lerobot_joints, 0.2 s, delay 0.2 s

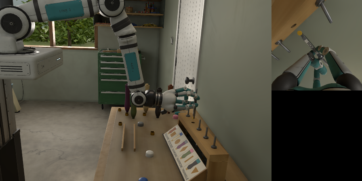R joints -14 70 97 14 -72 -3, 773 118 1080, 100 1 -9, 9 0 100, 54, tips 0 28 100, 9 -3 149, 23 31 146, -23 31 146, -11 -3 149. Torso joints 938. Base. Camera 494 -889 1418, 1 96 -27, 100 -1 3
{"j1.pos": -13.9, "j2.pos": 69.9, "j3.pos": 97.0, "j4.pos": 14.0, "j5.pos": -72.2, "j6.pos": -3.2, "grip.pos": 34, "thumb_x.pos": 0.0, "thumb_y.pos": 27.7, "thumb_z.pos": 100.0, "index_x.pos": 9.5, "index_y.pos": -3.3, "index_z.pos": 149.0, "middle_x.pos": 22.6, "middle_y.pos": 31.3, "middle_z.pos": 146.4, "ring_x.pos": -22.6, "ring_y.pos": 31.3, "ring_z.pos": 146.4, "little_x.pos": -11.3, "little_y.pos": -3.0, "little_z.pos": 149.0, "t1.pos": 938.1, "forward.pos": 0.0, "left.pos": 0.0, "turn_left.pos": 0.0}

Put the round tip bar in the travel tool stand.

{"j1.pos": -13.8, "j2.pos": 70.5, "j3.pos": 96.6, "j4.pos": 14.0, "j5.pos": -72.3, "j6.pos": -3.2, "grip.pos": 34, "thumb_x.pos": 0.0, "thumb_y.pos": 27.7, "thumb_z.pos": 100.1, "index_x.pos": -2.8, "index_y.pos": -1.2, "index_z.pos": 142.3, "middle_x.pos": 23.0, "middle_y.pos": 32.1, "middle_z.pos": 147.0, "ring_x.pos": -23.0, "ring_y.pos": 32.1, "ring_z.pos": 147.0, "little_x.pos": 0.0, "little_y.pos": -1.6, "little_z.pos": 143.1, "t1.pos": 938.2, "forward.pos": 0.0, "left.pos": 0.0, "turn_left.pos": 0.0}
